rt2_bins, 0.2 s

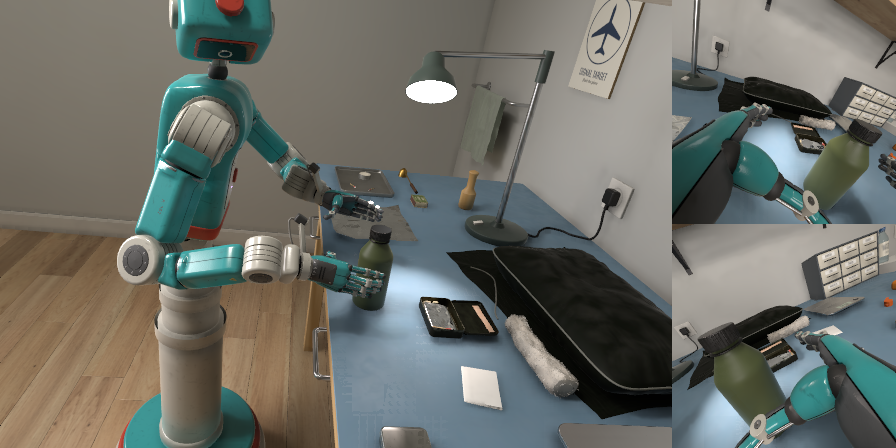R 328 -242 98, 68 69 -25, 72 -70 5, 63, tips 10 -24 70, 13 87 72, 3 88 71, -8 88 68, -20 83 55. L 336 -95 118, 25 -94 -24, -97 -24 -6, 63, tips 10 25 70, 14 -88 70, 3 -88 71, -8 -88 68, -21 -83 54. Camera 202 -912 481, 11 90 -42, 99 -6 12

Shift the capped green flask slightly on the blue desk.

0 142 142 123 128 128 128 0 128 128 128 128 128 128 128 128 128 128 128 128 128 128 128 128 128 128 128 128 128 0 128 128 128 128 128 128 128 128 128 128 128 128 128 128 128
